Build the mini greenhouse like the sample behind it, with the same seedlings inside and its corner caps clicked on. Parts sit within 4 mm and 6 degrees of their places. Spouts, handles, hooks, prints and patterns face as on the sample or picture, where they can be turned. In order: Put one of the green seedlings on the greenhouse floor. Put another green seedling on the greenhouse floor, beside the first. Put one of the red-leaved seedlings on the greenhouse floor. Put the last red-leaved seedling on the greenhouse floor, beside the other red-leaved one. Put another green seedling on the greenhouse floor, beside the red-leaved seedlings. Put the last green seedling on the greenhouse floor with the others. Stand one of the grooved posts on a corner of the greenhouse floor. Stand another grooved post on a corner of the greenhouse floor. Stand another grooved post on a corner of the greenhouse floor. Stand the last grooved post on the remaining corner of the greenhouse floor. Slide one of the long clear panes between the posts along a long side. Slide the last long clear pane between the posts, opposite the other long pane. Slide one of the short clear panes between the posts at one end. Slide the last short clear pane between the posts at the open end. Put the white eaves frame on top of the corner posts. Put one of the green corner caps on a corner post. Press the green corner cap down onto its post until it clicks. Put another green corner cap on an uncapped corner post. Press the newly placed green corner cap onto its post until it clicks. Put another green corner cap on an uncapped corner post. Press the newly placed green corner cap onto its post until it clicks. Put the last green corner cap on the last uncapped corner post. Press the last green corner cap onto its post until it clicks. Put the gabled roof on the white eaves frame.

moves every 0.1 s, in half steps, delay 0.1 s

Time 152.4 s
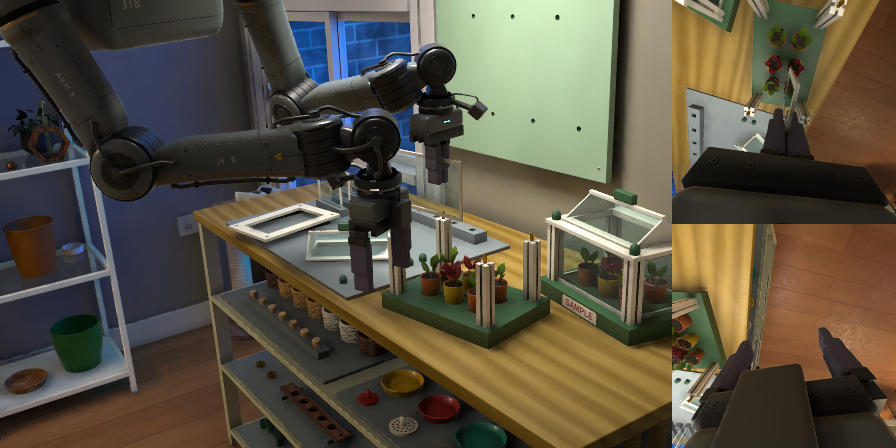C518 R511607511500600500441500419094e420557517 L542593582499600501423500436007e479561633

L511494399
L509510422
L506530448498498501500
L501546475
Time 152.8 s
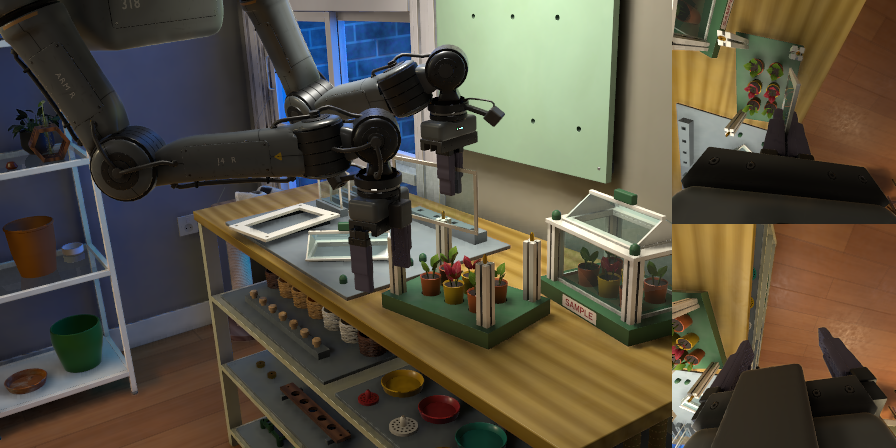C518 R511607511500600500441500419094e420557517 L545594563500600500424500435007e484560620

L501548493500500500500
L501530502
hold
hold
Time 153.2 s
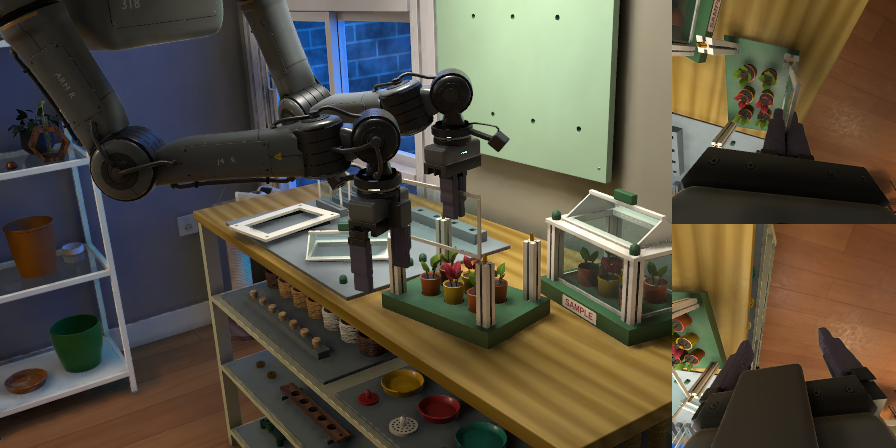C518 R511607511500600500441500419094e420557517 L545602560500600500425500434007e482561617

hold
hold
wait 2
L500500500496500497500
L501500502496498495500
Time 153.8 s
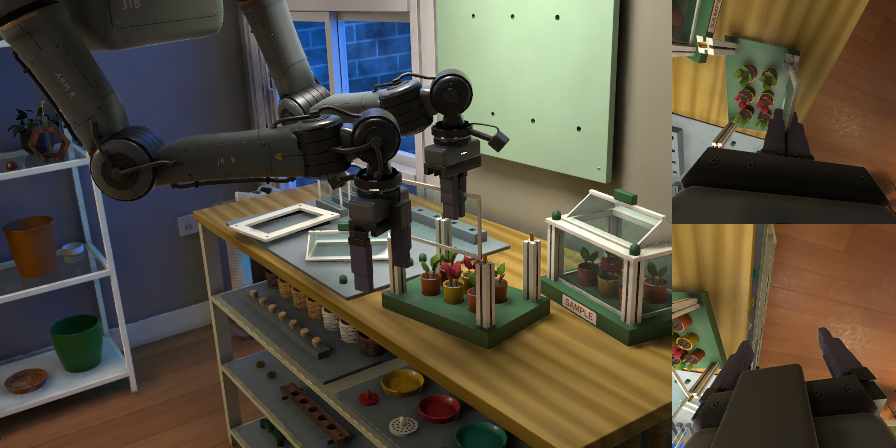C518 R511607511500600500441500419094e420557517 L545602561501600499424500435007e481561618

L497504504496498497500
L497508504
L500512500504500503500
L503514496507500505500
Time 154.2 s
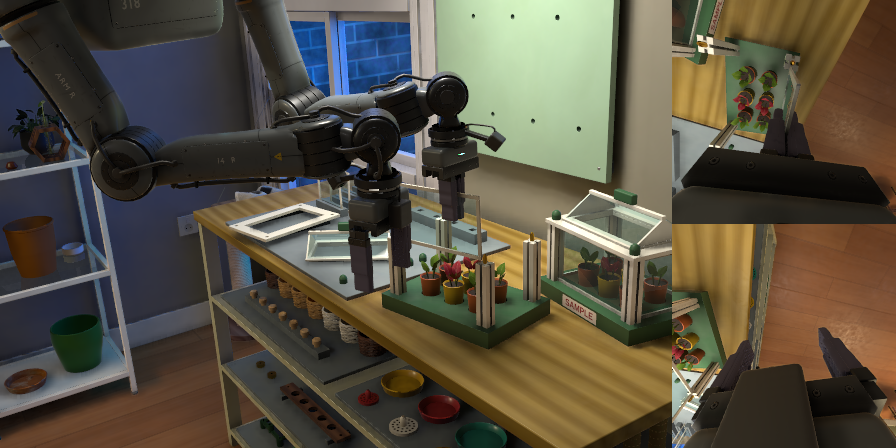C518 R511607511500600500441500419094e420557517 L545604561502600498425500434007e479562618

hold
L500502500
hold
hold
